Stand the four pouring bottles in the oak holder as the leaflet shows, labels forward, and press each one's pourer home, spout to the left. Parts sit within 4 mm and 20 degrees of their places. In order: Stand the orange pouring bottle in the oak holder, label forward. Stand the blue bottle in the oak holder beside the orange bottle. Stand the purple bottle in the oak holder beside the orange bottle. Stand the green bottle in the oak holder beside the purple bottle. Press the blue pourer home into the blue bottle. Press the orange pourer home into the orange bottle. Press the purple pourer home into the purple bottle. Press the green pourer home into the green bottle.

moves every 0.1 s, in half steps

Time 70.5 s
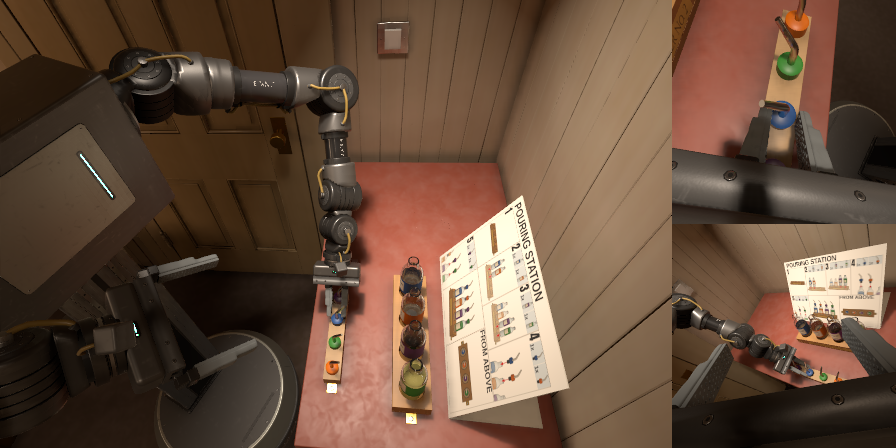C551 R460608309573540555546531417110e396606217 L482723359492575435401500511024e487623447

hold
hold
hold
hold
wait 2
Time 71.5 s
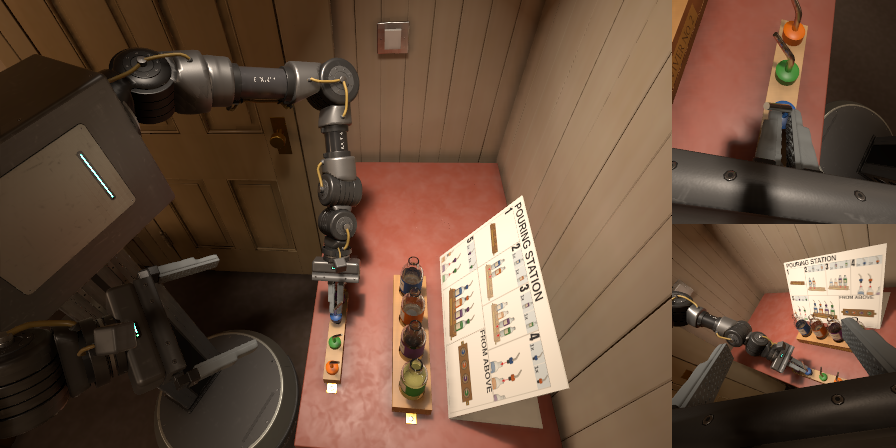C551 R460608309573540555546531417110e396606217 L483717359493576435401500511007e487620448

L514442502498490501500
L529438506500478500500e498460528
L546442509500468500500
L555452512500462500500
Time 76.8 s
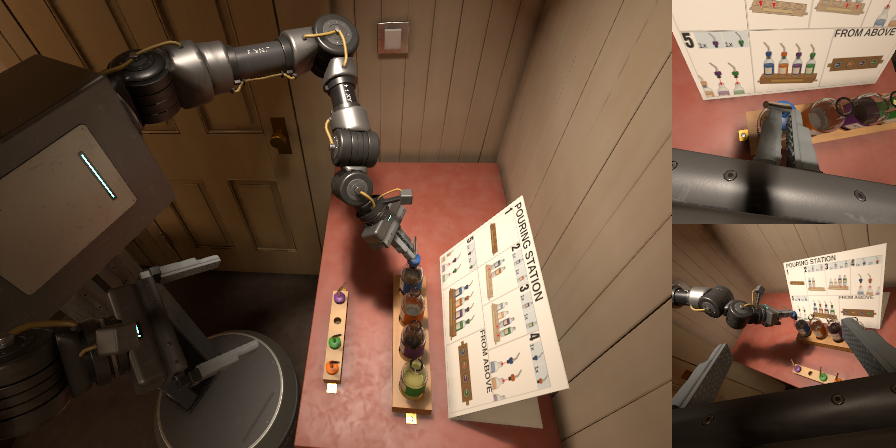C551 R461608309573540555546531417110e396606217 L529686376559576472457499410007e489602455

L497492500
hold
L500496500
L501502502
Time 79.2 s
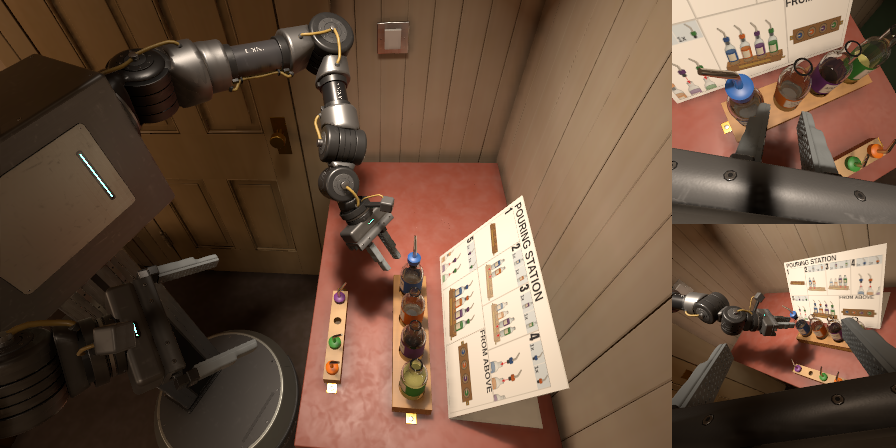C551 R460608309573540555546531417110e396606217 L516686370547577457432501427029e486603459

L464528459501542502500
L464526459503542500503e508510484
L462526461503542500500e512506479
L462526461501542502500
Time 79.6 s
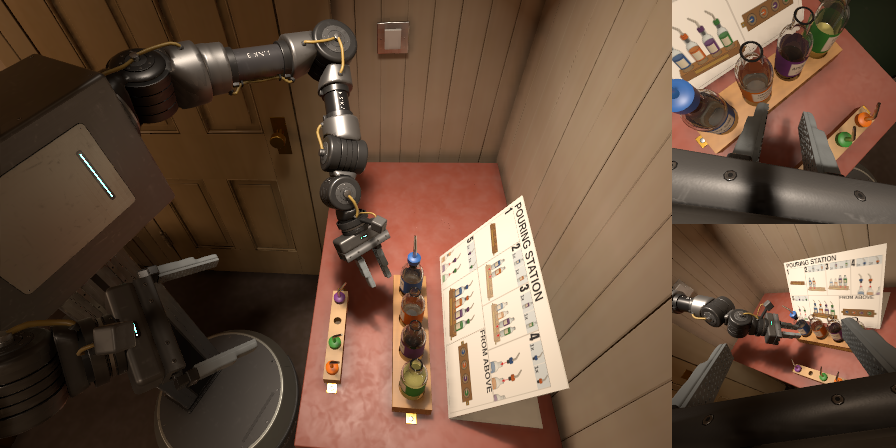C551 R460608309573540555546531417110e396606217 L510690363535578448416502446032e488605456

L461528459501542502500
L462528461501542502500
L462528461503542500500
L463528462503542500503
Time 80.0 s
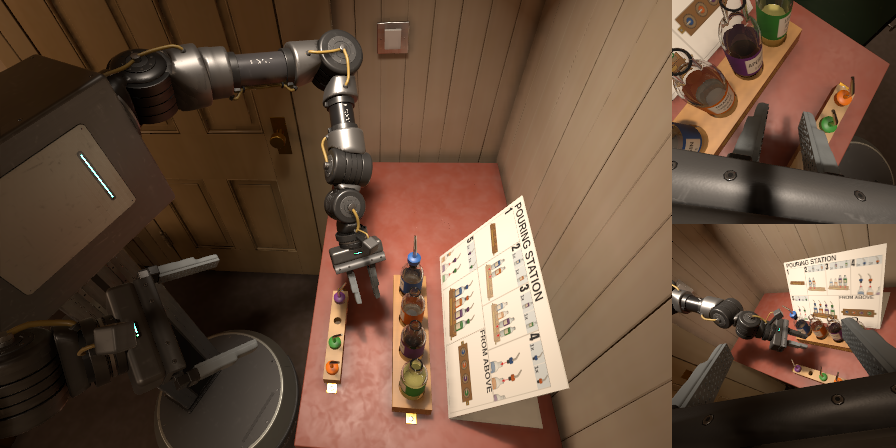C551 R460608309573540555546531417110e396606217 L501697354516579441403502475032e490608450

L461528462503542500500
L461528462501542502500
L462526463501542502500
L463526465503542500500
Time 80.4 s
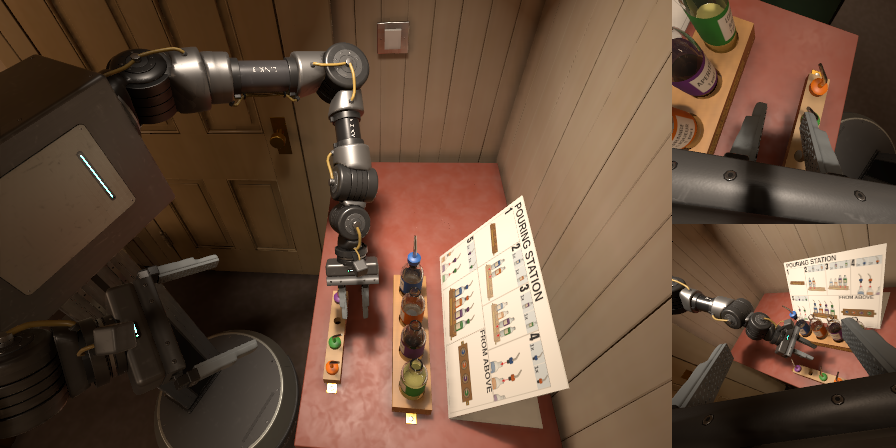C551 R460608309573540555546531417110e396606217 L494702347498579439400501504035e493610442

L463528465503542500500e519506440
L460528465503540500500
L464524467501538502500
L469522470501534502500
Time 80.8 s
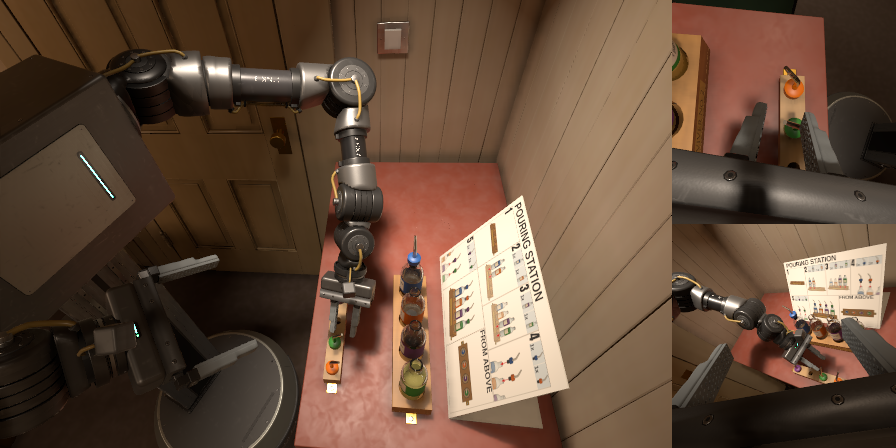C551 R460608309573540555546531417110e396606217 L487708340482580443405500531035e497612430

L478516479503526500500
L485510489502516499500
L494504495500508500500
L497502500
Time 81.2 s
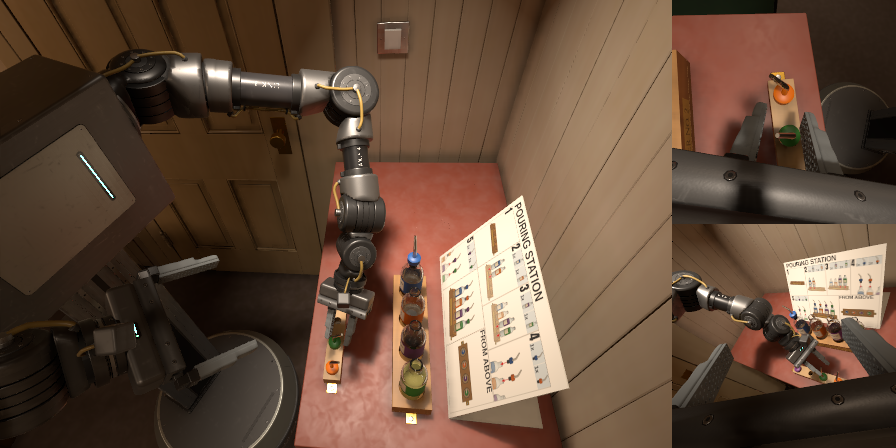C551 R460608309573540555546531417110e396606217 L484709338476581446409500541035e498613424

hold
hold
hold
L497512492
L492528481500500500496
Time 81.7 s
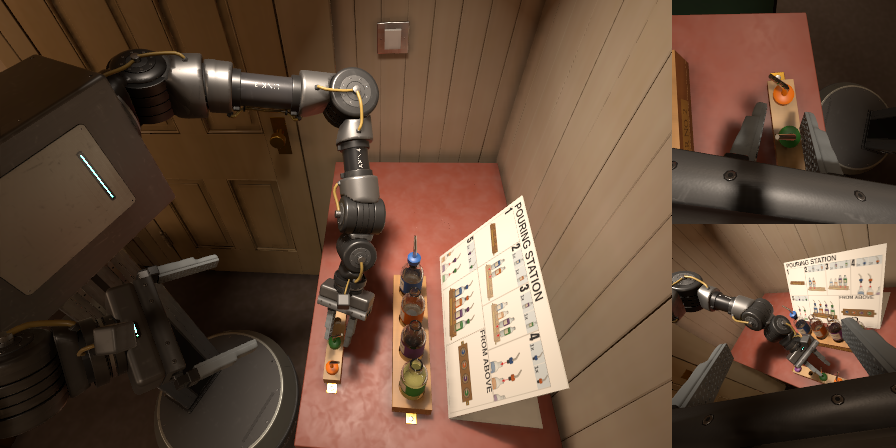C551 R460608309573540555546531417110e396606217 L484711337476581446409500541035e498614424

L485548469
L483560463502500499490
L483554466
L487540475
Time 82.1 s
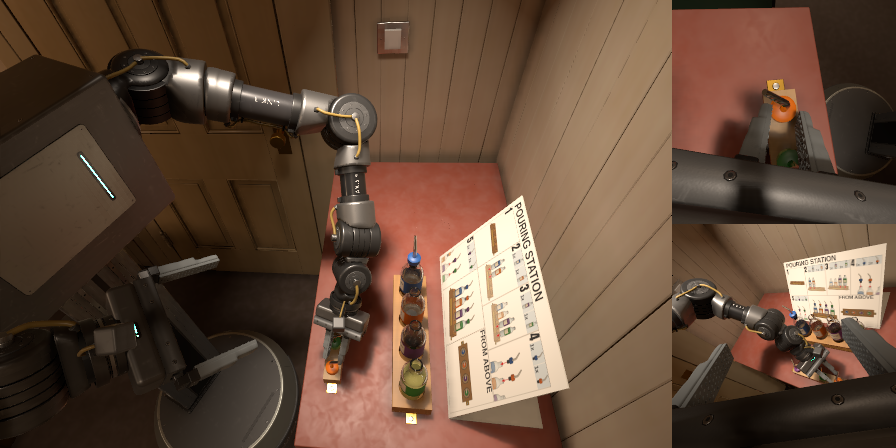C551 R460608309573540555546531417110e396606217 L480721330476581447409500541025e496622415

L494520487
hold
hold
L500498500500500500475
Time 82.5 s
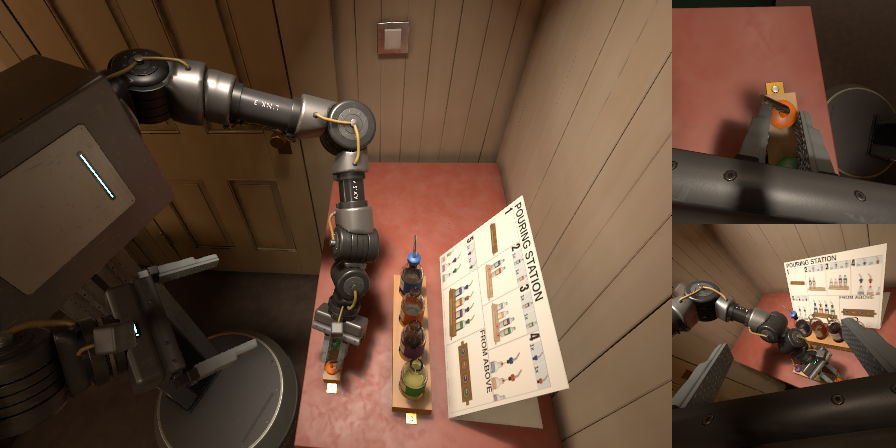C551 R460608309573540555546531417110e396606217 L480723329476581446409500541025e495624413

hold
hold
L500500500
hold
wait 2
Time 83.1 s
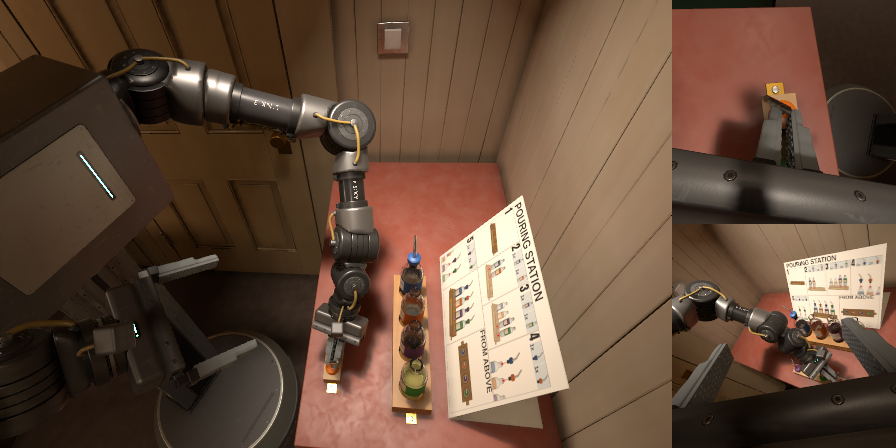C551 R460608309573540555546531417110e396606217 L480723329476581446409500541007e496624413

L500488500
L500474500
L500460500
L500454500500498500500
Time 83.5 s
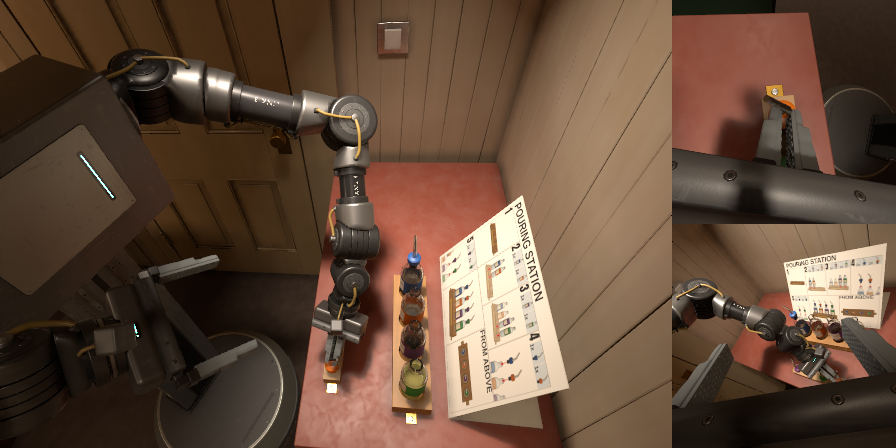C551 R460608309573540555546531417110e396606217 L480719329476581446409500541007e496621414

L508446504500490500500
L517444507500482500500e508462529
L528450512500470500500
L532464514500464500500
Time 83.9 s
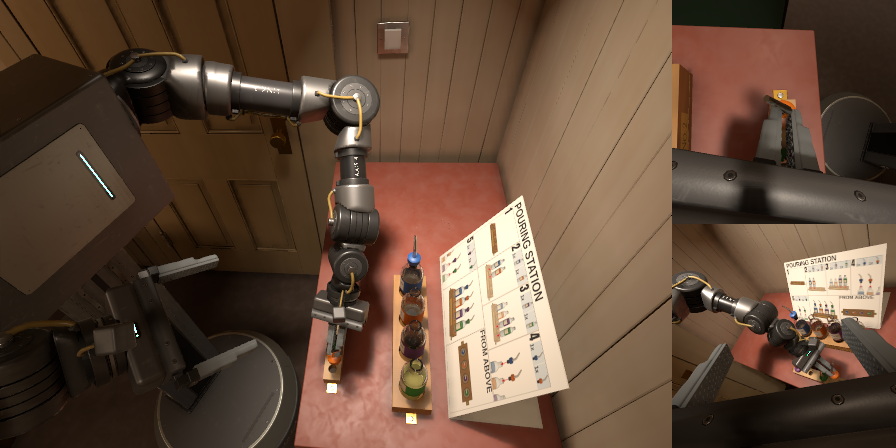C551 R460608309573540555546531417110e396606217 L483708330483581444405500530007e498614420

L536470516500460500500
L536472516498458501500
L537472518500458500500
L537474518500458500500
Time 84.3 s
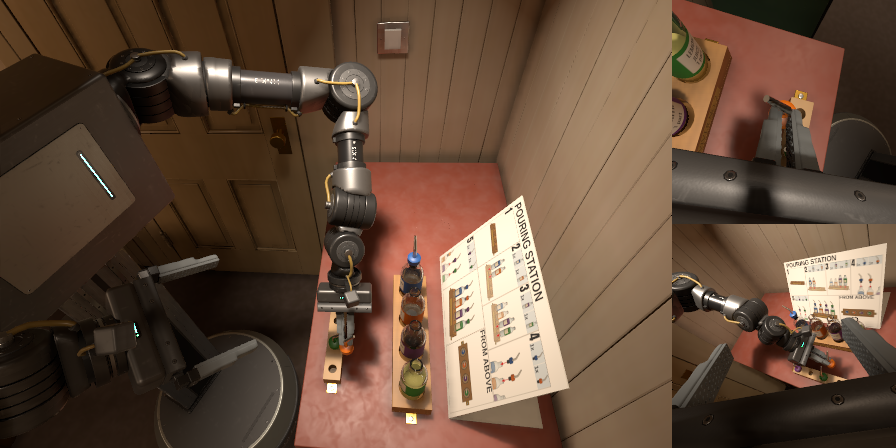C551 R460608309573540555546531417110e396606217 L490703334498581441400500502007e497613428

L537472518500460500500
L536472519500460500500
L537472518500458500500
L536472519500458500500
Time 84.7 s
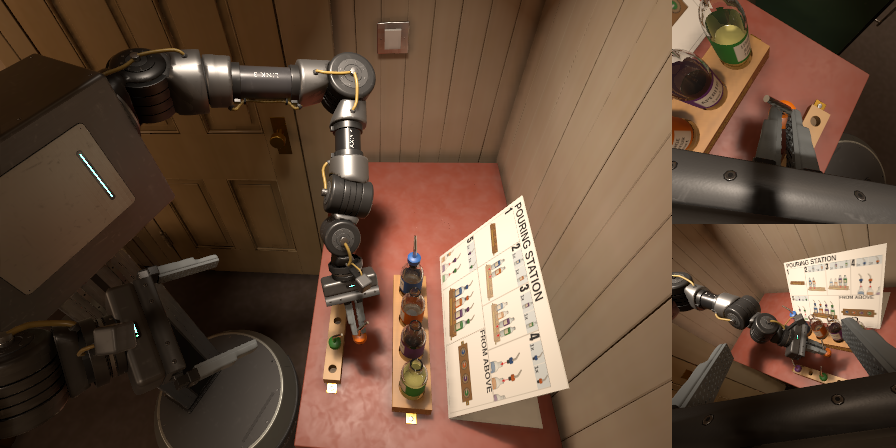C551 R460608309573540555546531417110e396606217 L498697337515581443403500475007e496611432

L537472521500458500500e502482503
L537472521502460499500
L537472521502460499500
L537472521500458500500
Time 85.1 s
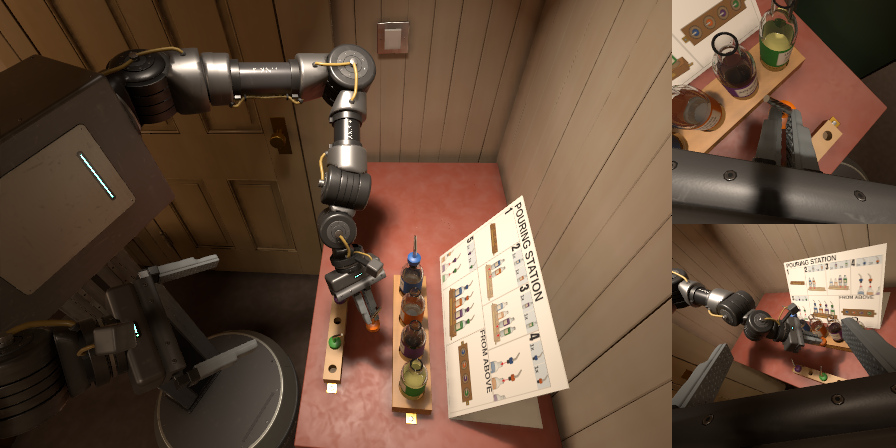C551 R460608309573540555546531417110e396606217 L505692341530581450414500449007e497607433

L535472522500458500500
L535472522500458500500
L535472522502458499500
L535472522502460499500
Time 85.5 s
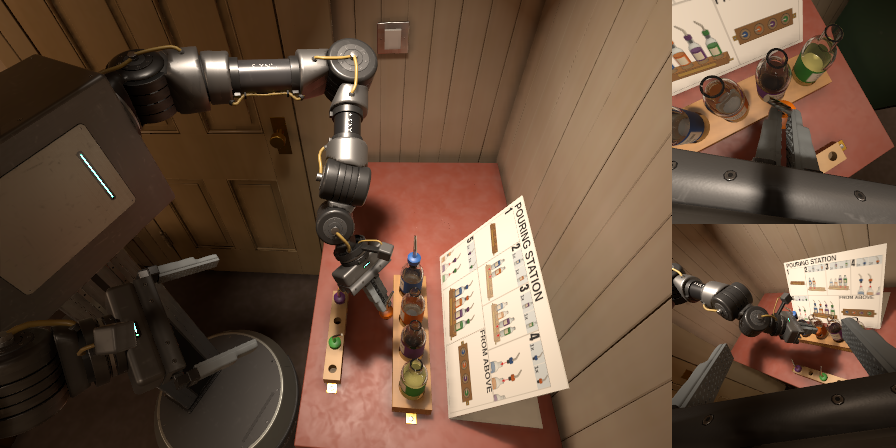C551 R460608309573540555546531417110e396606217 L512686346543581460432499427007e498603431

L537472521502460499500
L535472522500458500500
L533472523500458500500e508468453
L533472523500458500500
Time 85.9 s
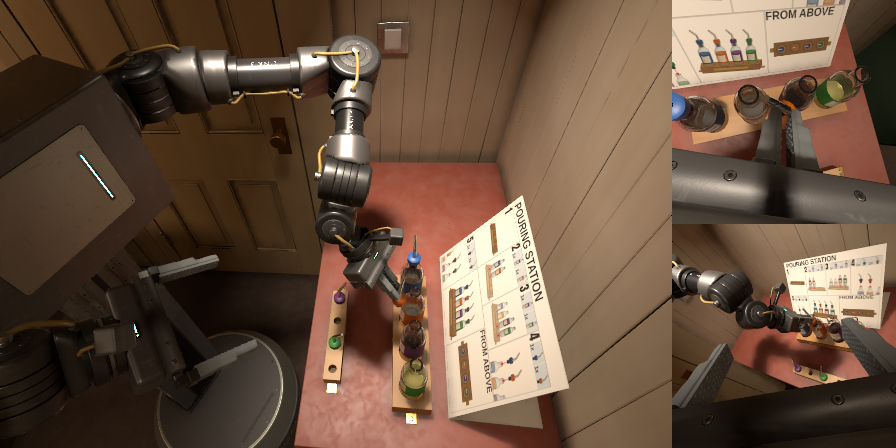C551 R460608309573540555546531417110e396606217 L518681349551581471452499412007e500599424

L533474523502458499500
L533476523502458499500
L529484521500462500500e506468454
L526494519500466500500e508468455
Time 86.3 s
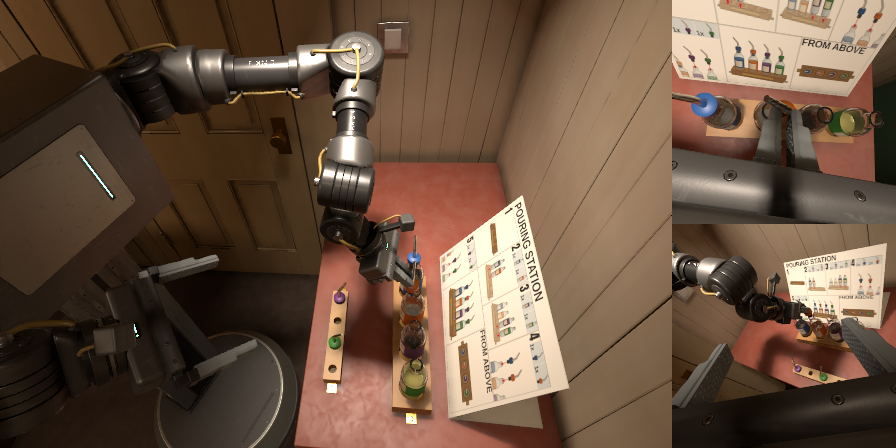C551 R460608309573540555546531417110e396606217 L525676354558581488480499402007e502593416

L516510513501478502500
L507522507501490502500
L501520502
hold
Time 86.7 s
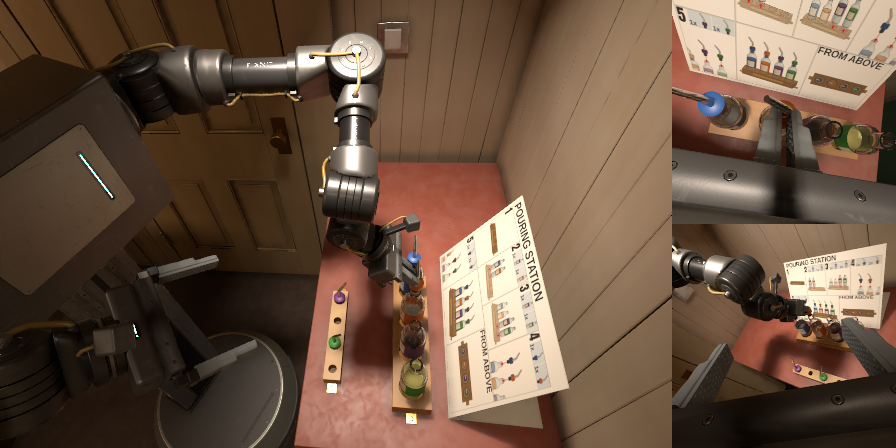C551 R460608309573540555546531417110e396606217 L527679356558581494490500400007e502592412

hold
hold
hold
L500502500
L500506500
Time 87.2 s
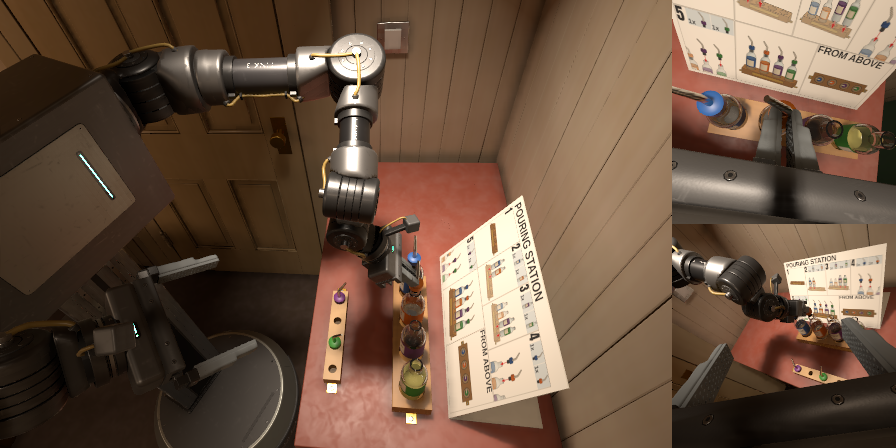C551 R460608309573540555546531417110e396606217 L527679356558581494490500400007e502593412

L502510499500498497500
L500512500
L500512500
L498512501
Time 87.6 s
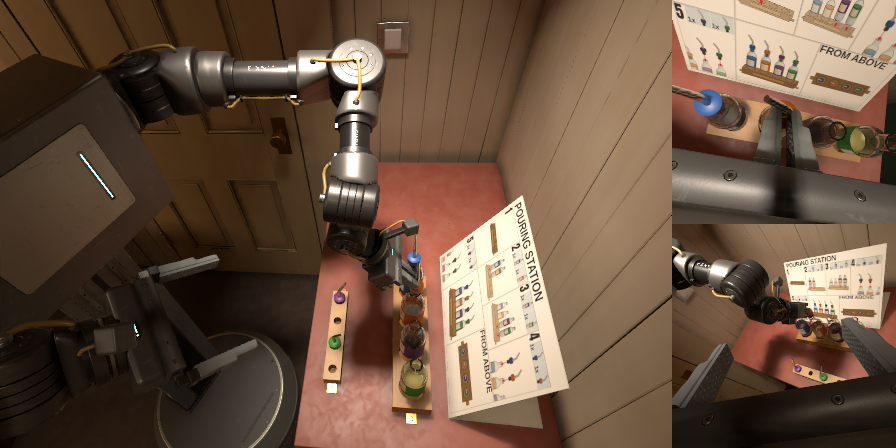C551 R460608309573540555546531417110e396606217 L527681356559581495491500400007e502594411

L498512501
L498512501
L500510500
hold
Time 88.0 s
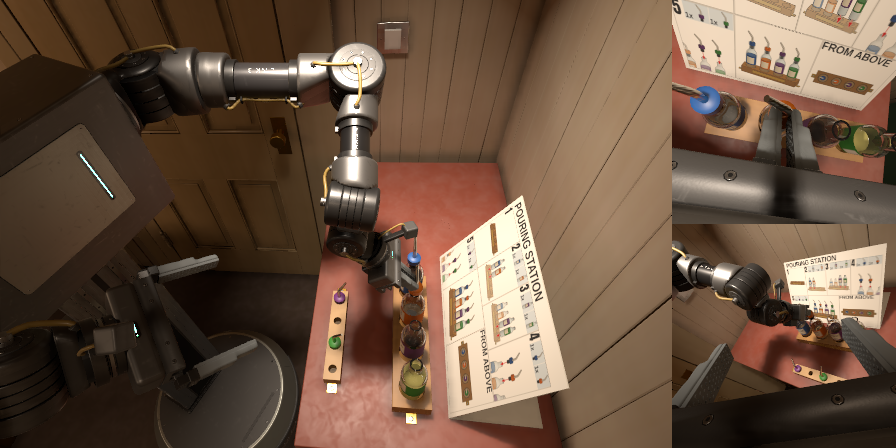C551 R460608309573540555546531417110e396606217 L527684356559581495491500400007e502596411

hold
hold
L500506500
L500514500
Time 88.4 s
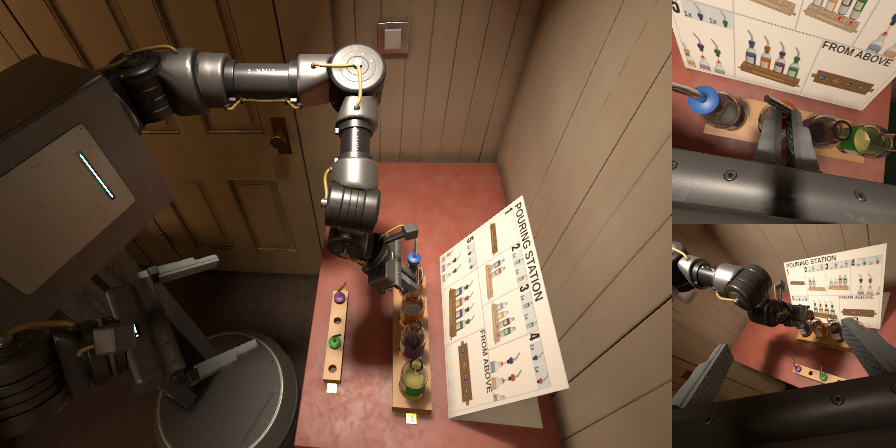C551 R460608309573540555546531417110e396606217 L527685356559581495491500400007e502596411

L498520501
L498522501
L500526503
L501534502
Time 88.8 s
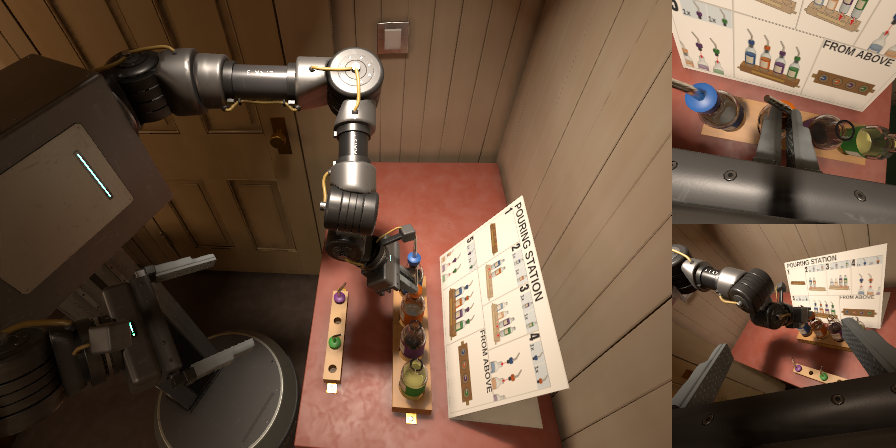C551 R459608309573540555546530417110e396606217 L527686356561579494491499400007e501598411

L501540502
L501544502503502508500
L502546503
L502544503
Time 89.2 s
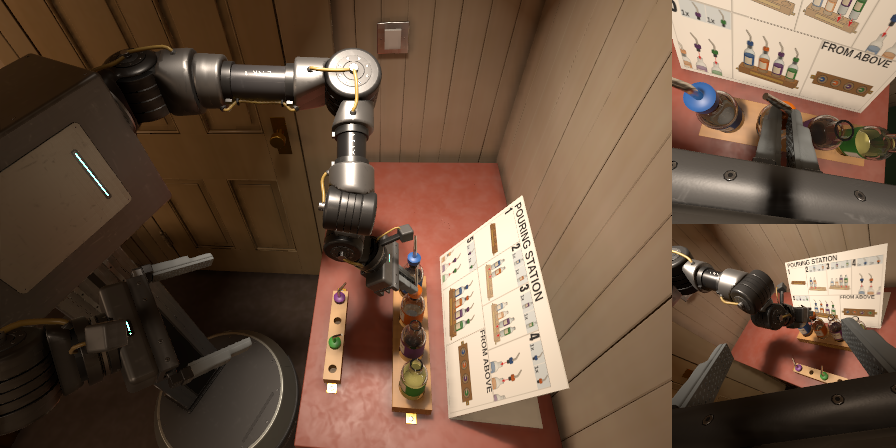C551 R458607310573540555547530417110e396606217 L527686356562578494491499400007e501599411

L502532503
L502518503
L502504503
L501492502e502480496
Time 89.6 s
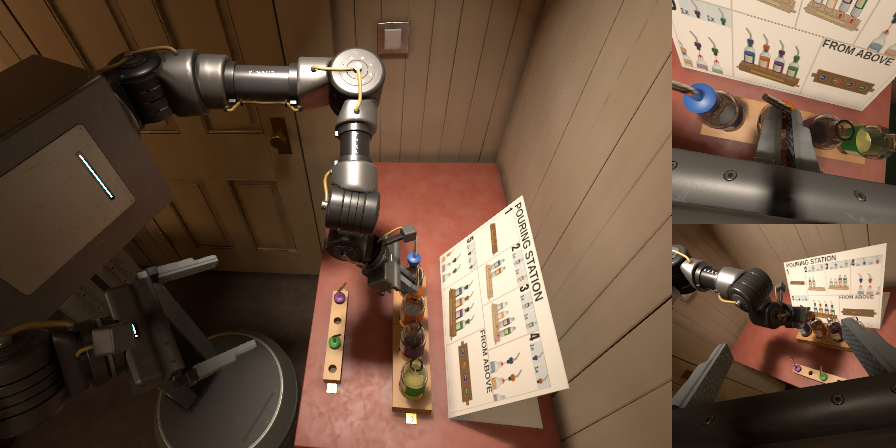C551 R460608309573540555546531417110e396606217 L527686356559580494491499400007e501599411

L500490503
L498490501
hold
hold
